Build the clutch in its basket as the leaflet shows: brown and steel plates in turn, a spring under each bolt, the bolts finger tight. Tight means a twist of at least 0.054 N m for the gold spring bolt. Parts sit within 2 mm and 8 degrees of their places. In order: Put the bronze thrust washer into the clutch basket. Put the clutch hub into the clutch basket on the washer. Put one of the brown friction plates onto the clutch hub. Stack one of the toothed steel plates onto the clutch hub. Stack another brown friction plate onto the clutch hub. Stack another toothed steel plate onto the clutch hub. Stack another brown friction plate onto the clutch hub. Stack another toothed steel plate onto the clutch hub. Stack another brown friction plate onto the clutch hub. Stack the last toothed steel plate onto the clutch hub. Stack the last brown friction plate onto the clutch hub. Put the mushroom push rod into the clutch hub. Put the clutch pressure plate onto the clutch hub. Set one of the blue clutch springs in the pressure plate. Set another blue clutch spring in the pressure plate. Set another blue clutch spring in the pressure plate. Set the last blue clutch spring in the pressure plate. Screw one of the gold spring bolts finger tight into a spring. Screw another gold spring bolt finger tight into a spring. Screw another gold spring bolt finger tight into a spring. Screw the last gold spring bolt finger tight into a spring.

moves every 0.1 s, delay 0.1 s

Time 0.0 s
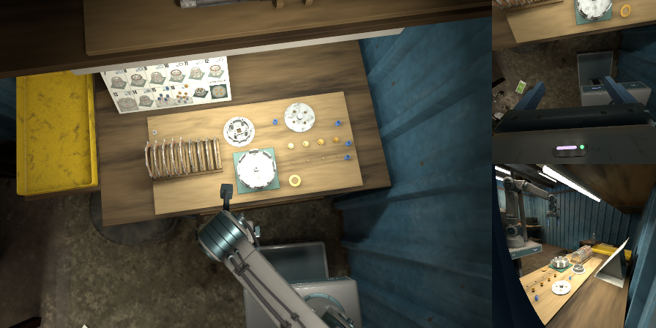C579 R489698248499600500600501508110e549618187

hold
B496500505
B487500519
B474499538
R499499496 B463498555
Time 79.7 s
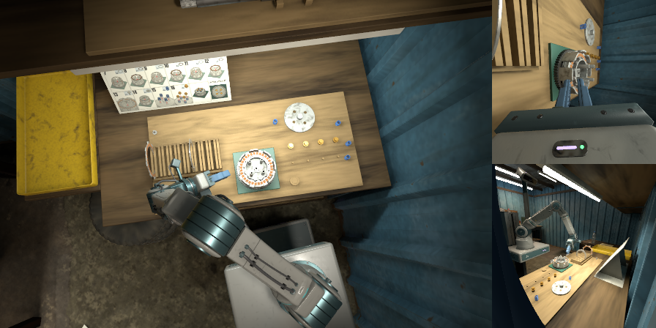C579 R484755294576553538550415517012e485653253

R487496511493504518500
R487495511493505518500
R487494511494505518500
R487495511494504518500
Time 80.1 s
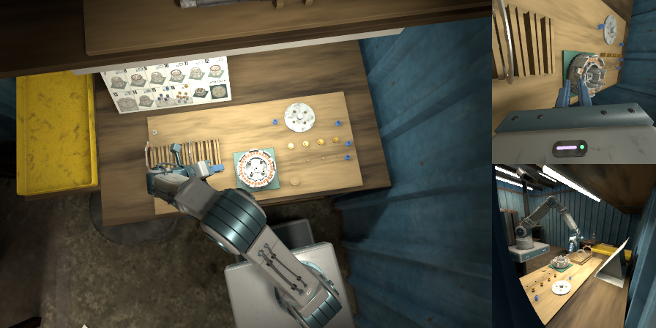C579 R478753299561574527572433520012e495646255

R487495511494504518500
R487495512494504518500
R487494512494504518500
R487494512494505518500
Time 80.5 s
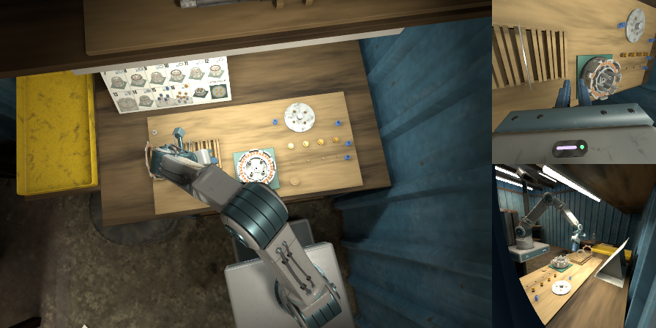C579 R471751304538591516589459520012e506642258

R487494512494505518500
R486494512494504518500
R486494512494504518500
R488495511494504516500
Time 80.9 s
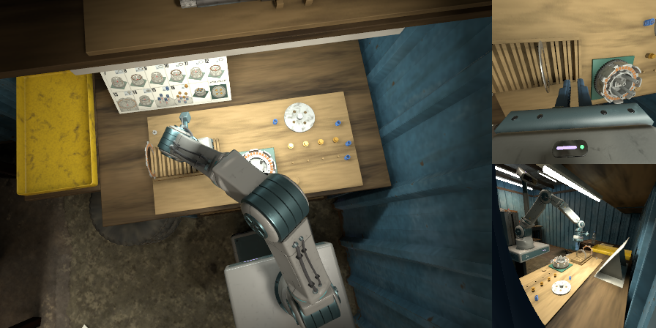C579 R466748309518598507597482517012e513641261

R491497509496503512500
R494498505498502507500
R497499501499501503500
hold
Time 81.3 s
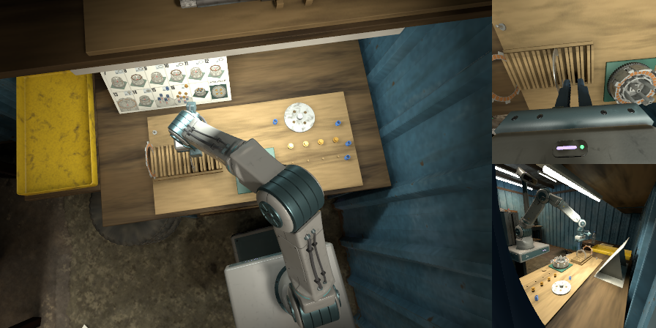C579 R462747312500600501599500513012e519642265

hold
R500500500
R495500499
R487501498502499500500
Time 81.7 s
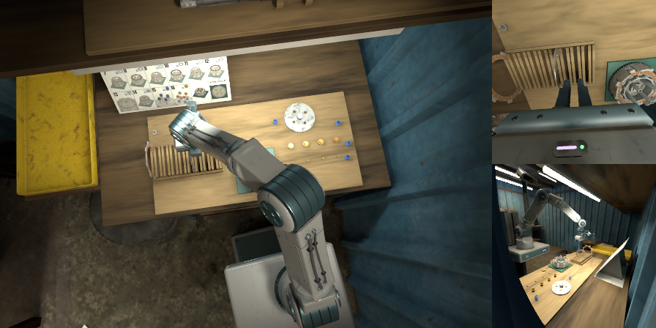C579 R462747312499600500599501513012e519642265

R481504497
R480509497503500500500
R485513498
R493513499
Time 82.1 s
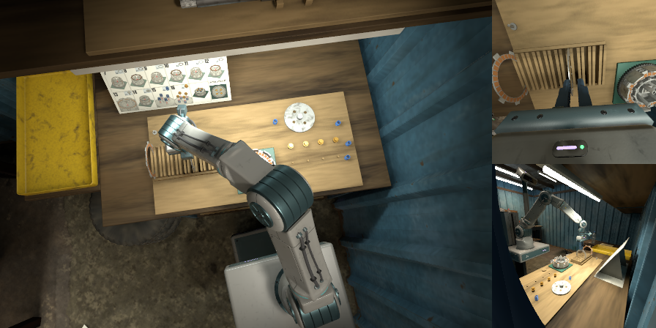C579 R454749311499600503599500513012e514644265

R499510499
R500505500
R500501500
hold
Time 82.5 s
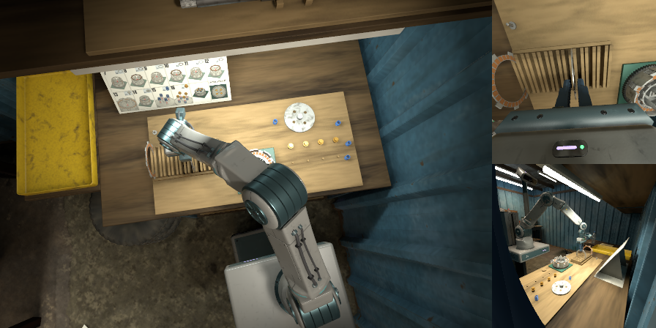C579 R453753311499600504599500513012e512645266

R501500500500500500488
hold
hold
hold
R500494500e504498500
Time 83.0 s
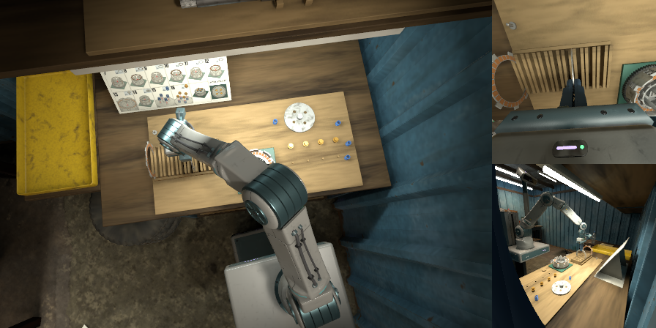C579 R453753311499600504599500513001e512645266

R500483500e507494497
R501473500501500499500
R503468499502499496500
R509471498503497491500
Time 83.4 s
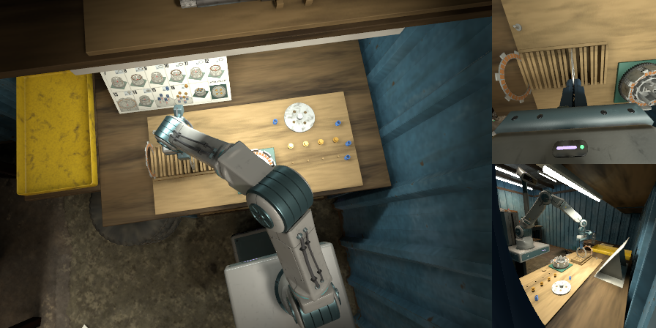C579 R453745311500600505599499514001e514643264

R517477495505496486500
R522482492506495484500
R524486490507495483500
R527489490507495482500
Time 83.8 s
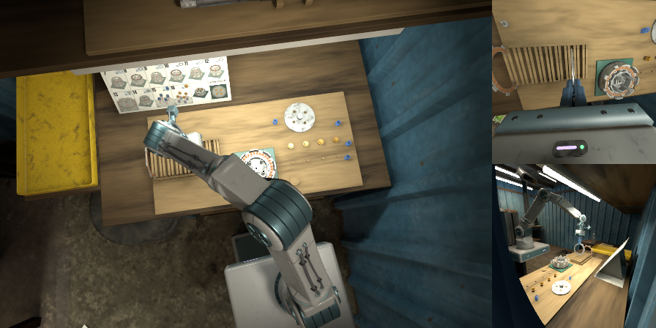C579 R461736308519597512596479519001e513638257

R527491490507495482500
R527493489507495483500
R527495489507495483500
R527498489506495483500
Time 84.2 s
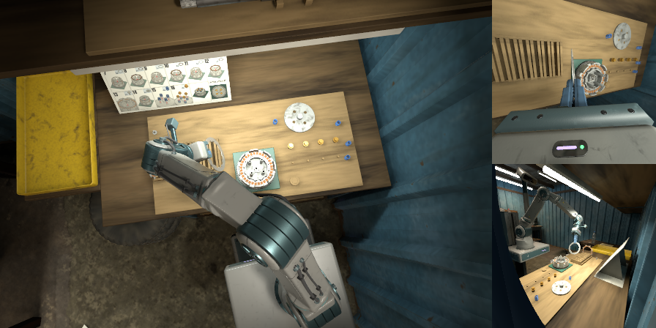C579 R472732304541588524586454522001e510634250

R527500489506495483500
R526502489507495483500
R526504489507495483500
R524507490506495483500
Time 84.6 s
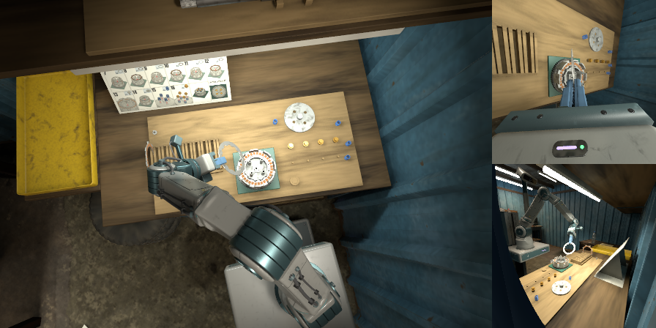C579 R484733299559573536570432522001e507633245

R523510491506495483500e485510504
R520513492507495483500e482513507
R518516492507495483500
R515517493507495483500
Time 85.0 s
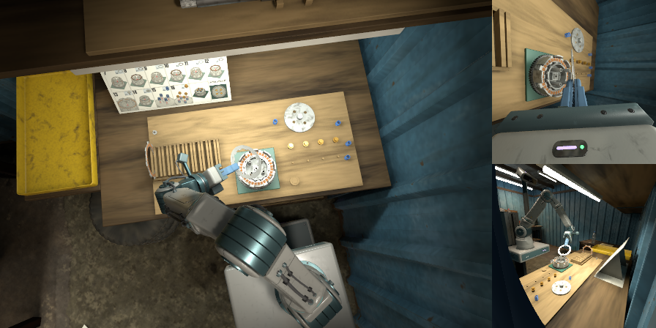C579 R494738295572549548547414519001e498639247

R513518495507495483500
R511520496506495483500
R509521497506495483500
R506519498506495486500
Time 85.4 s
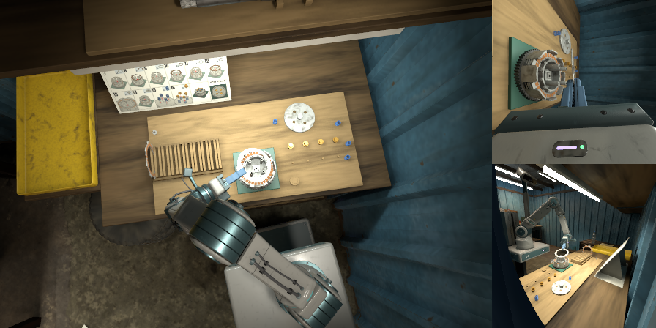C579 R498745294578529556526404513001e489647250

R504514498504497489500
R503508499502498493500
hold
hold
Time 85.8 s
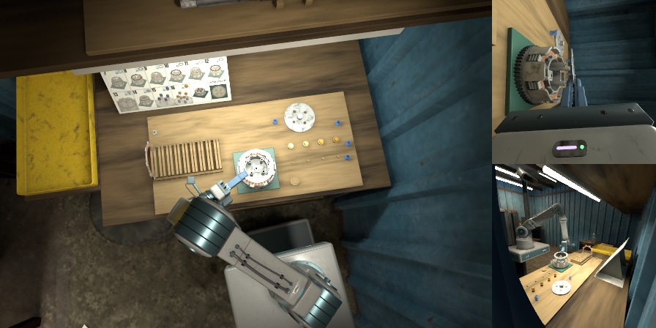C579 R500751293578514561511401509001e479658252

R500500499
hold
hold
R501508500501498500500
R501516500502497500500
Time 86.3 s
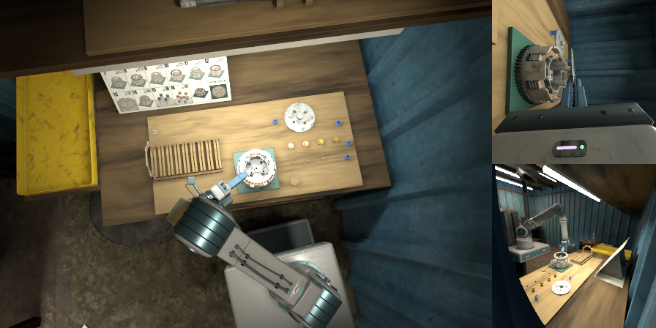C579 R500752293577514562512401508001e478660252

R501518500
R501515500
R501508500
hold
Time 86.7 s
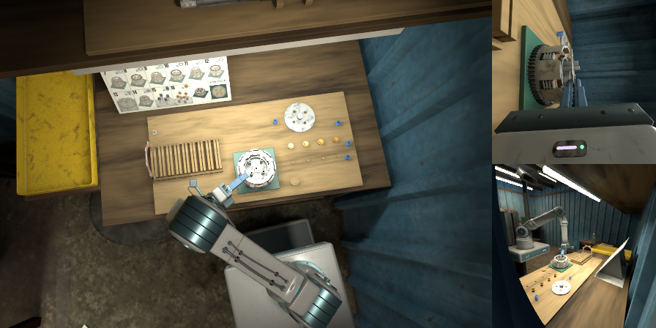C579 R500758293576513563511401507001e475665254

R500500500
hold
R500500500500500500511
hold
hold
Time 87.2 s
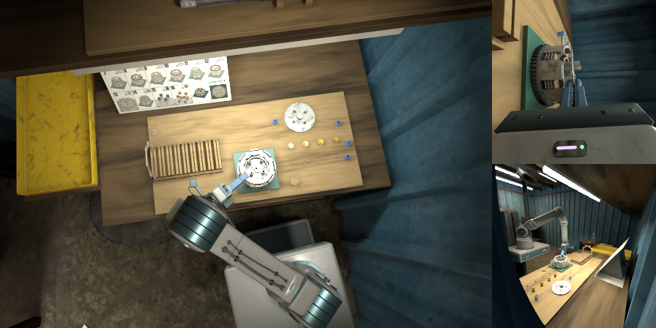C579 R500758293576513563511401507013e475665254

hold
R499500499
R492498493
R483497486500500502500
R475496486499501508500
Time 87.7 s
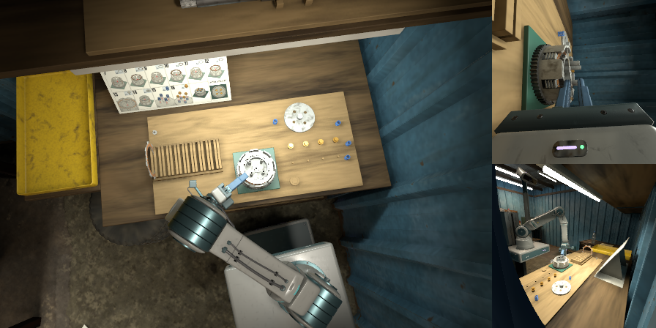C579 R499758292576513563511401508013e474665253

R472495491497501514500e511481495
R472494498496502517500
R472495501496502519500
R470494503497502519500
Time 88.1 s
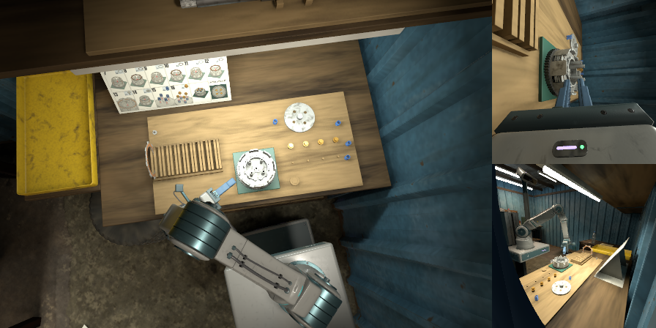C579 R488756288574529561528405511012e477658250

R470493504497502519500
R471493506496503518500
R470494507496502518500
R470494507496502519500
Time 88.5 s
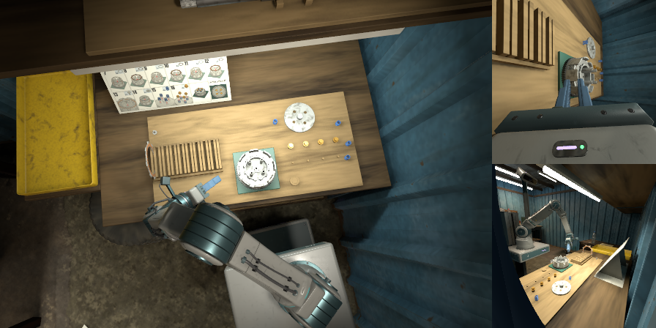C579 R475753290565551557553416514012e484650249

R470493507496502519500
R470492507496502519500
R470492507496502519500
R470492508497502519500
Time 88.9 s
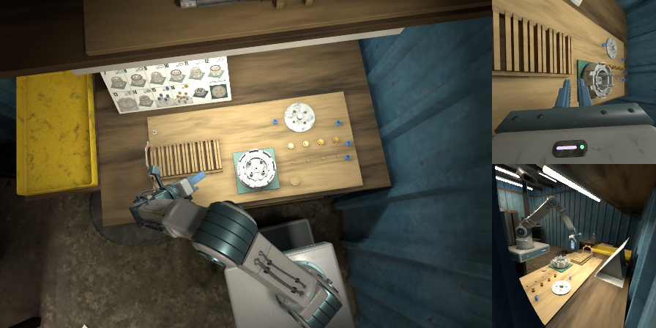C579 R462750293550570552574435516012e490645249

R470493508497502519500
R469493509496502519500
R469492508496502518500
R469492509496502518500
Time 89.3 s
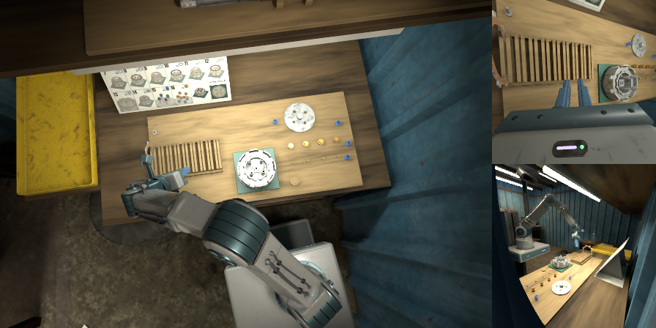C579 R449747296530583546589458516012e495642250

R469492509496502519500e512498508
R469492509496502519500e512499509
R471492508497502518500
R476495506498502514500
